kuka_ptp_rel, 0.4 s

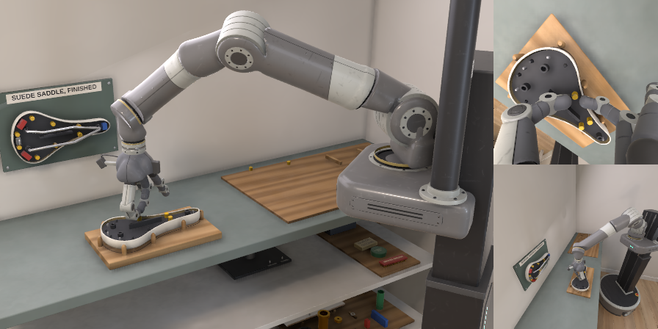R joints -33 61 -35 78 22 63 48, 703 133 67, 0 0 -100, 24 -97 0, 12, tips 0 -19 158, 30 122 159, 0 16 160, -30 123 158. Torso joints 862. Base. Camera -241 1350 803, 42 -83 -37, -89 -46 -1

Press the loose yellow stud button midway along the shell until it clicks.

PTP_REL {A1 -0.72, A2 0.45, A3 -1.67, A4 -0.30, A5 -1.78, A6 0.06, A7 1.14}
SET_thumb({thumb_x 0.0, thumb_y 1.6, thumb_z -0.2})
SET_index({index_x 0.0, index_y 1.0, index_z -1.0})
SET_ring({ring_x 0.0, ring_y 0.8, ring_z -0.9})
